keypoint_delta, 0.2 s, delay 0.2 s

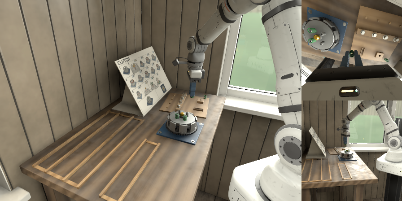R 198 377 862, 0 100 1, 4 -1 100, 15. Base. Camera 507, 0 44 90, 100 -1 0

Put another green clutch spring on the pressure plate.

R469474407506499513494500482 B500500500
